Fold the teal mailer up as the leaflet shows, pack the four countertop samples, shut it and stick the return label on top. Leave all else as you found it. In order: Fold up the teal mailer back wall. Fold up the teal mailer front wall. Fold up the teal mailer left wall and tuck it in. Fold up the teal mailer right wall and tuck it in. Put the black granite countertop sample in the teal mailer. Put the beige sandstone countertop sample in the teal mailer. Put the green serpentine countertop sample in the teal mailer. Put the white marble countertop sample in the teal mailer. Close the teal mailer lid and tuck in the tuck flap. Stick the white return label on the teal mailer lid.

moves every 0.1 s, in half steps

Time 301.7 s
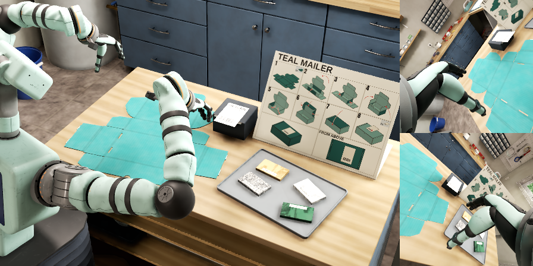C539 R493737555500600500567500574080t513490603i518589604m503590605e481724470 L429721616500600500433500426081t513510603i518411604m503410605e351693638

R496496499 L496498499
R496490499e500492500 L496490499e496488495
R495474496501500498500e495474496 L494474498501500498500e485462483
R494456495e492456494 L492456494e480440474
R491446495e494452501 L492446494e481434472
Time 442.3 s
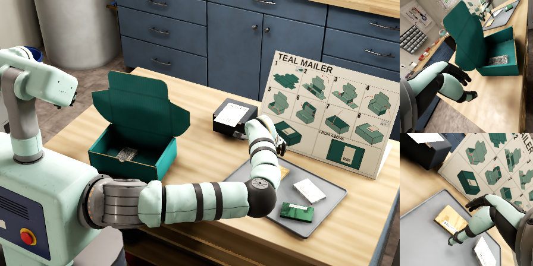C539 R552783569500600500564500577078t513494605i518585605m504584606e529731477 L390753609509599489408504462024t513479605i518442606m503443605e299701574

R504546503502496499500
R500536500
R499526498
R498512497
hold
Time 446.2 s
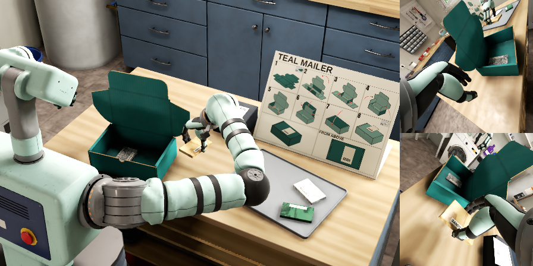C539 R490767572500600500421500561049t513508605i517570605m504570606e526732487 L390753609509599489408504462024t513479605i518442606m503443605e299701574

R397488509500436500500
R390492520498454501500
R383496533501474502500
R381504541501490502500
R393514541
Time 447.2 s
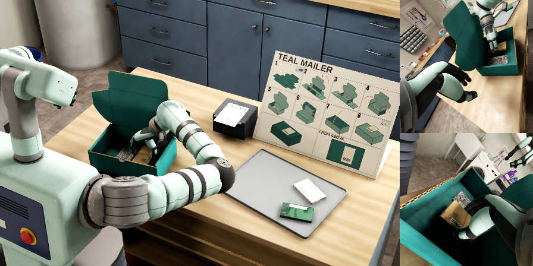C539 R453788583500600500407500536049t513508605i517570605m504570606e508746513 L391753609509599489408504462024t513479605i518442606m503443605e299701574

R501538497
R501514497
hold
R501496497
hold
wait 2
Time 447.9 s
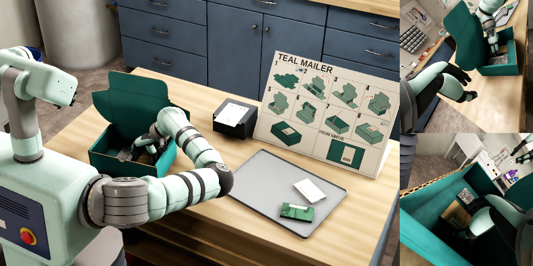C539 R453792584500600500407500536049t513508605i517570605m504570606e507749512 L390753609509599489408504462024t513479605i518442606m503443605e299701574

R503496496
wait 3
Rt500511499i500493499m500496499
Rt499500500i500499500m500499500
Rt500499500i500501500m500501500
Rt500499500i500502500m500502500
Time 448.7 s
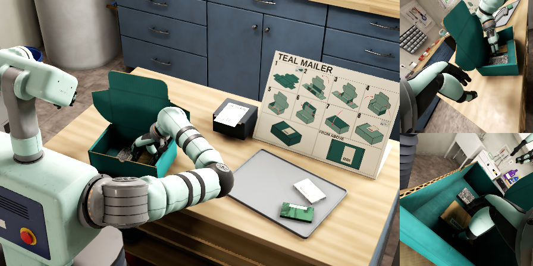C539 R453792583500600500407500536052t512505605i517571605m504571606e507749512 L390753609509599489408505462024t513479605i518442606m503443605e299701574

Rt500499500i500502500m500503500
Rt500498500i500503500m500503500
Rt500493500i500508500m500508500
Rt500494500
Rt500496500
hold
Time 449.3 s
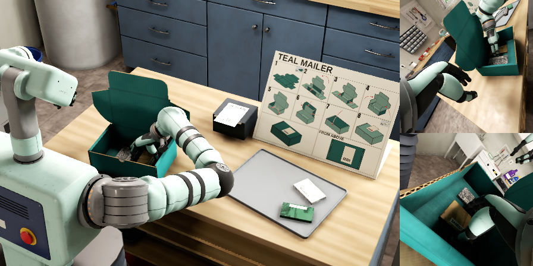C539 R453792583500600500407500536067t512499605i517579605m504579606e507749512 L390753609509599489408504462024t513479605i518442606m503443605e299701574

R501476497m500502499
R501440497
R504408495
R513392491m500499500
R545408478
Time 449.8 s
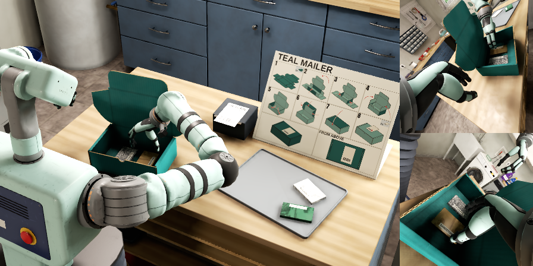C539 R454775583500600500407500536068t512499605i517580605m504580605e511739513 L390753609510599489408505462024t513479605i518442606m503443605e299701574

R586448461
R615482448500504500500
R629496440500512500500
R629502435498526501500
R626508430498544501500
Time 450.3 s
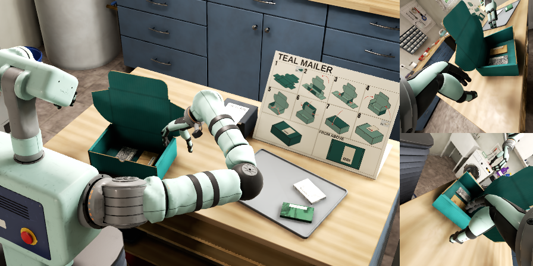C539 R480768571500600501409499542068t512499605i517580605m504579605e525734491 L391753609510599489408505462024t513479605i518442606m503443605e299701574

R625510429497558499500
R622510428499562498500e525468376
R621508429500562500500
R622508428500562500500
R621508429500564500500
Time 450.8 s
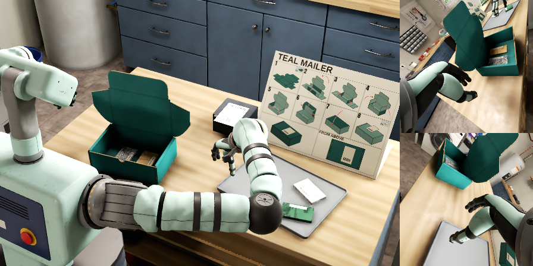C539 R514771552500600501445499584068t512499605i517580605m504579605e530726458 L390753609510599489408505462024t513479605i518442606m503443605e299701574

R622508430499564498500
R622508430497562499500
R621508429500562500500
R621508429499564498500
R621508429499564498500
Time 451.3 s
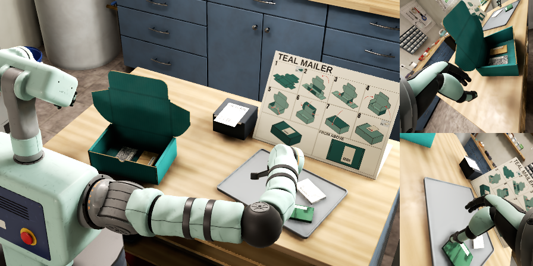C539 R548774532500600501502499600068t512499605i517580605m504579605e526713440 L391753609509599489408504462024t513479605i518442606m503443605e299701574

R593506444500548500500
R543502474499522498500
R508498493499506498500
hold
hold
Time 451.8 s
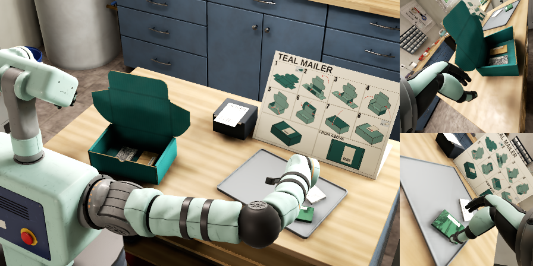C539 R563775523500600500530500595068t512499605i517580605m504579605e525711438 L391753609509599489408504462024t513479605i518442606m503443605e299701574

hold
hold
R496498500
hold
hold
hold
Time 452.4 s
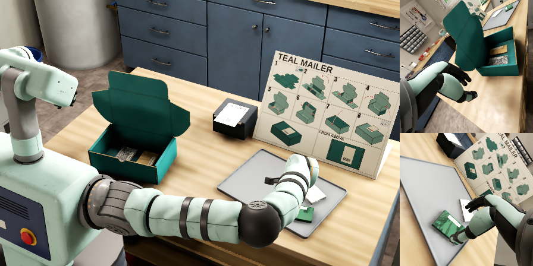C539 R563775523500600500530500595068t512499605i517580605m504579605e525711438 L391753609509599489408504462024t513479605i518442606m503443605e299701574

R503528498t500495500i500505500m500505500
R508558498
R506560499
R503546498
R499536498e505516509
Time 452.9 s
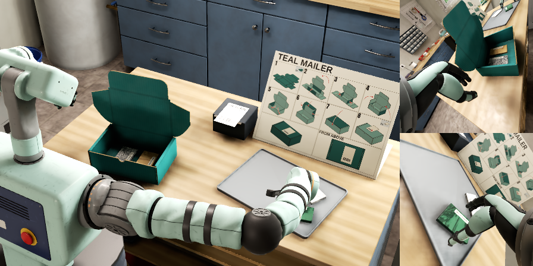C539 R564787523500600500530500595078t512494605i517585605m504584605e526719440 L391753609509599489408504462024t513479605i518442606m503443605e299701574

R499526498e502512508 Le501502502
R497512499
hold
hold
R499496498
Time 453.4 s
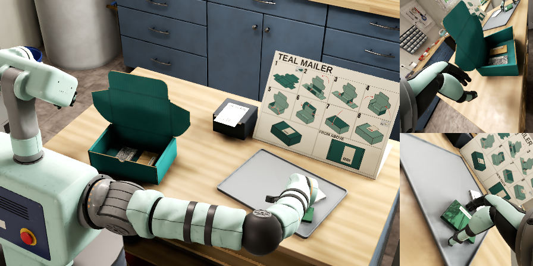C539 R564791523500600500530500595078t512494605i517585605m504584605e527720441 L391753609509599489408504462024t513479605i518442606m503443605e299701574

Rt500502500i500497500m500497500
Rt500504500i500494500m500495500
Rt500504500m500495500
Rt500504500i500495500m500495500
Rt500504500i500495500m500495500
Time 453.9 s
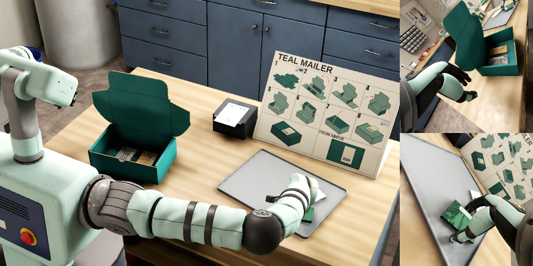C539 R564791523500600500530500595066t513499605i517578605m504578605e527720441 L391753609509599489408504462024t513479605i518442606m503443605e299701574

Rt500504500i500495500m500495500
Rt500504500i501495500m500495500
Rt500503500i501495500m500495500
Rt500503500i500495500m500495500
Rt500503500i500495500m500495500
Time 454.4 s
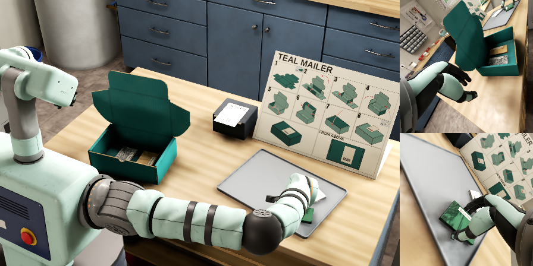C539 R564791523500600500530500595054t513504605i518571605m504571605e527720441 L391753609509599489408504462024t513479605i518442606m503443605e299701574

Rt500503500i500495500m500495500
Rt500499500i500499500m499500500
Rt500508500i500495500m500499500
Rt501517499i500491499m500496499
R496492497t501522498i499488499m500494499
R491468496i499488498m500493499
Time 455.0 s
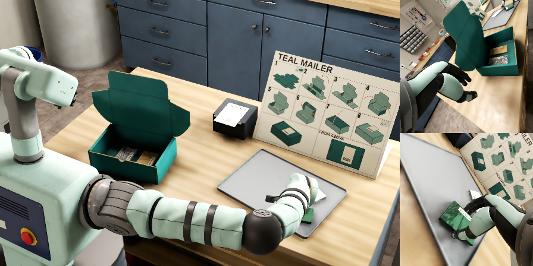C539 R564790523500600500530500595050t513506605i518569605m503569605e527720441 L391753609509599489408504462024t513479605i518442606m503443605e299701574

R478442498500496500500t501521498i499485498m500491499
R450424521500478500500i500485498
R421420548500458500500t501521497
R398436563500444500500t501522497
R384456571500438500500
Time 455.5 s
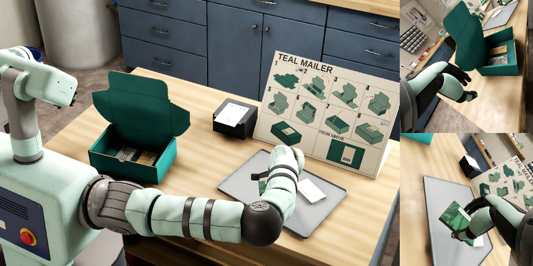C539 R545773534501600500498500600049t513506605i518568605m503568605e527714441 L390753609509599489408504462024t513479605i518442606m503443605e299701574

R378472572501436502500
R372480571501436502500
R370484570500434500500
R371484569500434500500
R371482569501436502500
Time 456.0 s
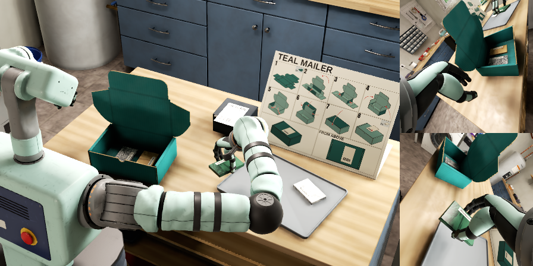C539 R511769554501600500441501580049t513506605i518568605m503569605e530727461 L391753609509599489408504462024t513479605i518442606m503443605e299701574

R372482571501436502500
R372482571500436500500
R371484569500440500500
R370488563501452502500
R370490558501468502500
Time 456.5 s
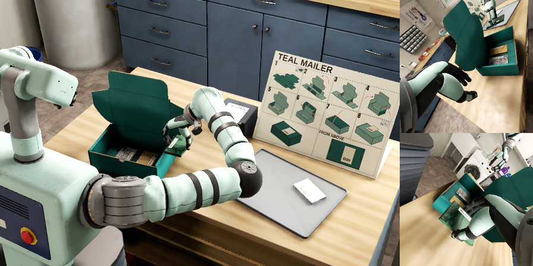C539 R476766573500600499408500539049t513506605i518568605m503569605e523734496 L390753609509599489408504462024t513479605i518442606m503443605e299701574

R368494555503484501500
R366498551
R367502549
R375506546
R406530536
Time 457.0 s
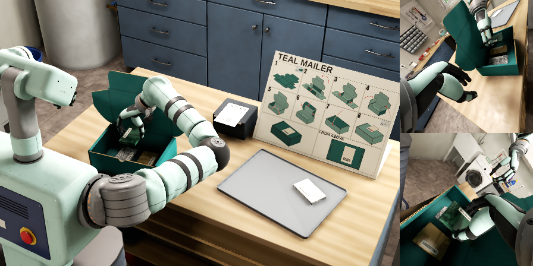C539 R441768588501600500406501534049t513506605i518568605m503569605e505735520 L390753609509599489408504462024t513479605i518442606m503443605e299701574

R441558521
R475580509
R496588500501502502500
R503568498
R503542498
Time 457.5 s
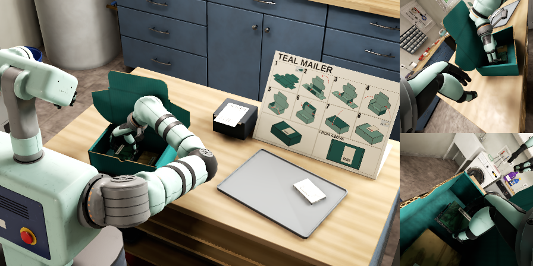C539 R436787590500600500406500535049t513506605i518568605m503569605e497746523 L390753609509599489408504462024t513479605i518442606m503443605e299701574

R503518496
hold
hold
hold
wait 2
R503496496
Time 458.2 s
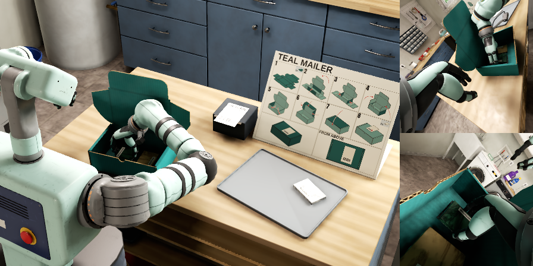C539 R436789590500600500406500535049t513506605i518568605m503569605e497748522 L390753609509599489408504462024t513479605i518442606m503443605e299701574

hold
R503496496
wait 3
Rt501511499i500493499m500496499
Rt499500500i500499500m500499500
Rt500499500i500501500m500501500
Rt500499500i500502500m500502500
Rt500499500i500503500m500503500
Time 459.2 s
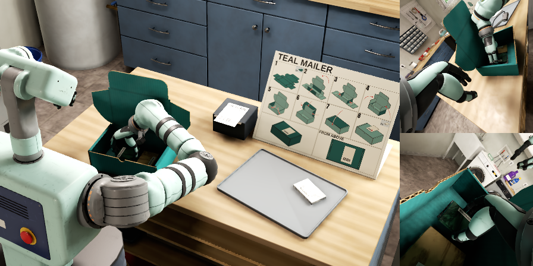C539 R436789590500600500406500535054t512503604i518569605m503570605e497748522 L390753609509599489408505462024t513479605i518442606m503443605e299701574

Rt500498500i500503500m500503500
R501498497t500493500i500509500m500509500
Rt500495500
Rt500498500i500506500
hold
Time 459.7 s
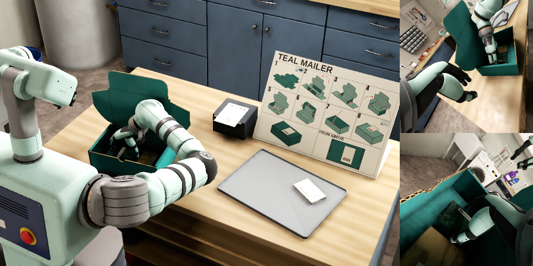C539 R436789590500600500406500535068t512498604i518579605m503579606e497748522 L390753609509599489408505462024t513479605i518442606m503443605e299701574

R500476496
R500438496
R510410494
R527400487
R561420473
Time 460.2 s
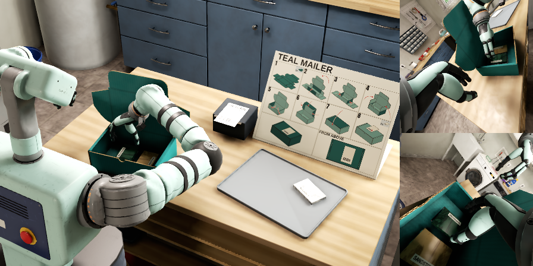C539 R439773589500600500406500535068t512499604i518579605m503579605e501738522 L390753609510599489408505462024t513479605i518442606m503443605e299701574

R599460456
R626488446
R635498443
R635500446497506499500
R628502450497518499500
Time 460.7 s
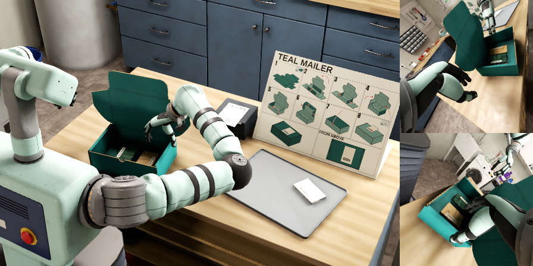C539 R471768576500600501407500537068t512499604i518579605m503579605e519735503 L391753609509599489408505462024t513479605i518442606m503443605e299701574

R621504454500534500500
R614504462500554500500
R607504466499566498500e532480409
R605506467499572498500e525474413
R606506469500572500500e517476420
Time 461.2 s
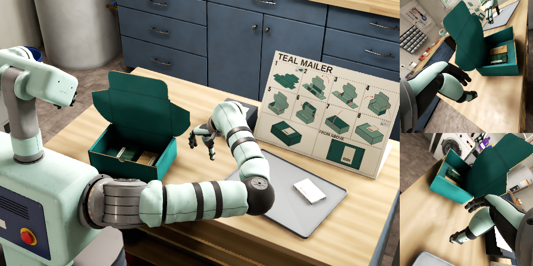C539 R501770566500600500438500578068t512499604i518579605m503579605e529731477 L390753609510599489408505462024t513479605i518442606m503443605e299701574

R604506470500572500500e511474430
R602506469500572500500
R603504468500572500500
R604504470499572498500
R604504470499572498500
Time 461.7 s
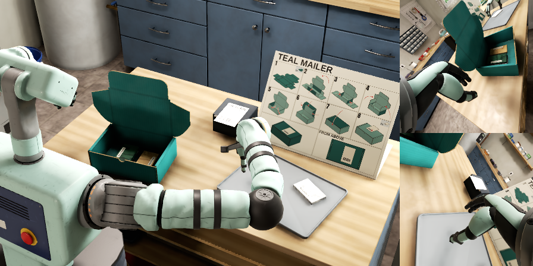C539 R527771558499600500495500600068t512499604i518579605m503579605e531724461 L390753609509599489408504462024t513479605i518442606m503443605e299701574

R602506469499572498500
R602506469499572498500
R604506470501572497500
R604504470501572497500
R603504471499572498500
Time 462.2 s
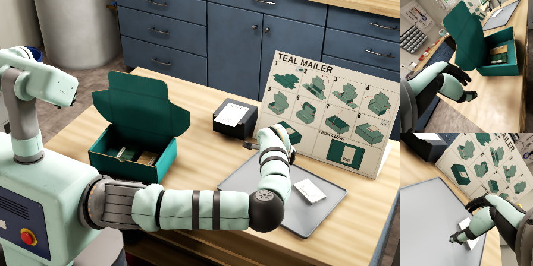C539 R556774550500600500559500581068t512499604i518579605m503579605e530722458 L391753609509599489408504462024t513479605i518442606m503443605e299701574

R603506471499572498500
R578504475499556498500
R534500488499528498500
R505498497
hold
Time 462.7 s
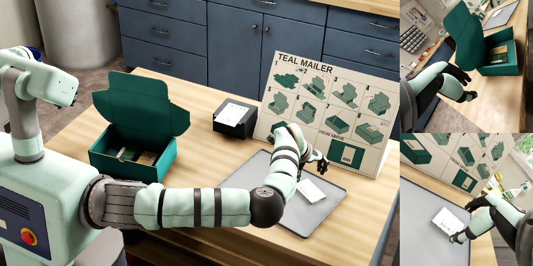C539 R575775544500600500589500546068t512499604i518579605m503579605e531723462 L391753609509599489408504462024t513479605i518442606m503443605e299701574

hold
R497498499
hold
R497500502
hold
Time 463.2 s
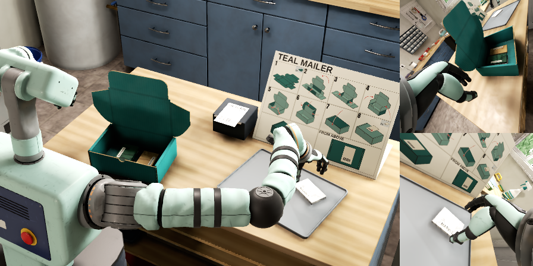C539 R575775544500600500589500546068t512499604i518579605m503579605e531724462 L391753609509599489408504462024t513479605i518442606m503443605e299701574

hold
hold
R504528500t500495500i500505500m500505500
R510556501
R508558502
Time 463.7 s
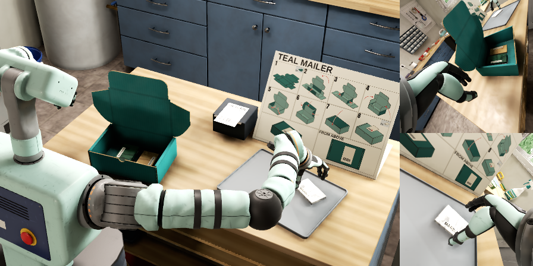C539 R576783545500600500589500546077t512494604i518584605m503584606e530727464 L390753609509599489408504462024t513479605i518442606m503443605e299701574

R505546502
R502536499
R499526498
R498514497
hold
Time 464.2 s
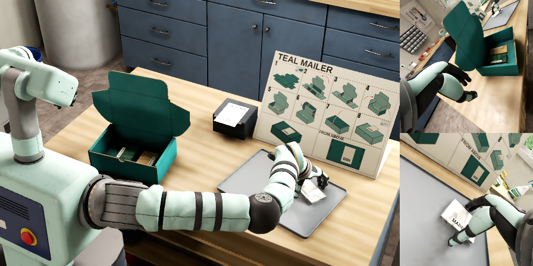C539 R577792545500600500589500546078t512494604i518584605m503584605e530732465 L391753609509599489408504462024t513479605i518442606m503443605e299701574

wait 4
R499494498
Rm500501500
hold
hold
Rt500505500i500495500m500495500
hold
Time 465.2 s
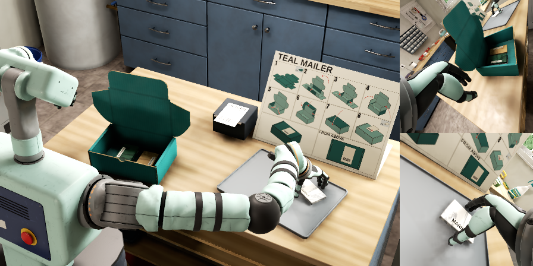C539 R577791545500600500589500546073t512496605i518581606m503583605e530732465 L391753609509599489408504462024t513479605i518442606m503443605e299701574

Rt500505500i500496500
Rt500504500i500496500m500495500
Rt500504500i500496500m500495500
Rt500504500i500496500m500495500
Rt500504500i500496500m500495500
Rt500504500i500496500m500495500
